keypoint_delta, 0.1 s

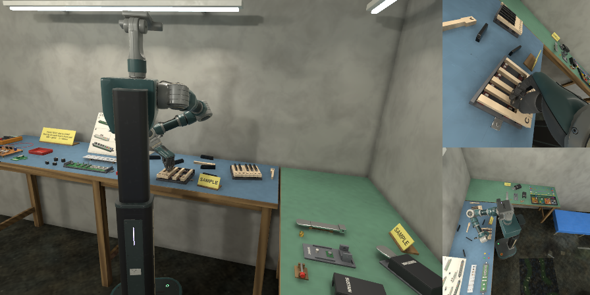R -276 537 1363, 0 100 0, 97 1 -23, 0, tips 15 43 124, 24 52 126, 7 52 125, -10 41 61, -21 40 55. Base. Camera 590, 1 28 96, 100 -5 0

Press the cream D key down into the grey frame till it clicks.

R502510500495499501504500499t501509497i499496499m499496499r499501498l500501499 B500500500
